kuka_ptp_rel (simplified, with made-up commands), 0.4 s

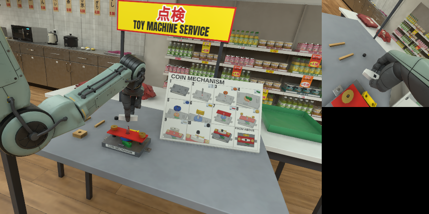R joints 31 8 106 21 -82 -33, 563 -190 82, 1 0 -100, 100 8 1, 19, tips 20 38 149, 31 76 150, 8 77 150, -13 50 68. Torso joints 773. Base. Camera -176 -342 419, 94 2 -35, 6 -99 10

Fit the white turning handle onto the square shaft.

PTP_REL {A1 3.82, A2 -9.17, A3 16.20, A4 -7.81, A5 -3.15, A6 14.21}
GRIP(4.3)
